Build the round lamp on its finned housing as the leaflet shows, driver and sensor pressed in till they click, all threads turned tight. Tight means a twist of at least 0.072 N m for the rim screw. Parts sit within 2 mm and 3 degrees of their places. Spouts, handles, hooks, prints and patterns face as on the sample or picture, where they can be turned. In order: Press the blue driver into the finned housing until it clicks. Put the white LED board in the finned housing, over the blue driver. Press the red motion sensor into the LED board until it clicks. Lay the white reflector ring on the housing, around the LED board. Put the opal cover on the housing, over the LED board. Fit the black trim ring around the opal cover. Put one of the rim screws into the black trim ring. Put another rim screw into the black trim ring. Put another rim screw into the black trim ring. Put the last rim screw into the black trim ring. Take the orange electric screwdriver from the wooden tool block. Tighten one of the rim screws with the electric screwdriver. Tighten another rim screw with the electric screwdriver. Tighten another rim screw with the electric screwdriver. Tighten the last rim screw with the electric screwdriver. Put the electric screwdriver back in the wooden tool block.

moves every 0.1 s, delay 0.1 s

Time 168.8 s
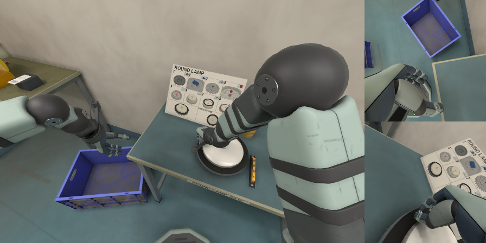C547 R515635344497600504476495597000t513530604i513549605m505537561r492534554e531524289 L438614328569565532564425515056t513495604i517426605m503426605r489426602e384546267

hold
hold
R501500499499500498500
R500500499499500496500e499501500
R499500499499500495500e500501501
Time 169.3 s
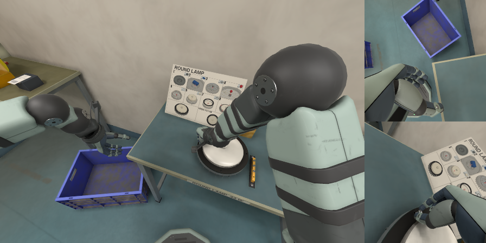C547 R515635344499600503475496597000t513530604i513549605m505537561r492534554e531524289 L438614328569565532564425515056t513495604i517426605m503426605r489426602e384546267

R499500499499500496500
hold
R500500499500500499500
hold
hold
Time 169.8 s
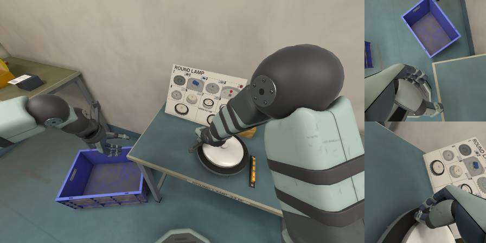C547 R515636344504600502475499597000t513530604i513549605m505537561r492534554e530524289 L438614328569565532564425515056t513495604i517426605m503426605r489426602e384546267

hold
hold
R501499498499500500500t500502500
hold
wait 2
R501501499501500501500
